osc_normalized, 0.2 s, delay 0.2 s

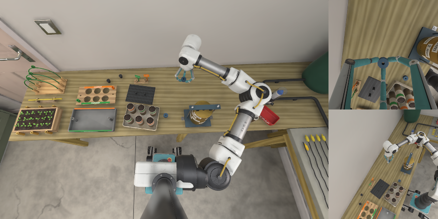R 600 -122 175, 1 0 -100, -99 15 -1, 28, tips 0 -20 198, 17 10 199, -17 10 199. Base. Camera 76 -5 961, 36 1 -93, 2 -100 0

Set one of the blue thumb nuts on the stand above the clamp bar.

[-0.268, -0.046, 0.149, 0.001, 0.002, 0.189, 0.85, 0.000, 0.000, 0.000, 0.000, 0.000, 0.000, 0.000, 0.000, 0.000, 0.000, 0.000, 0.000]
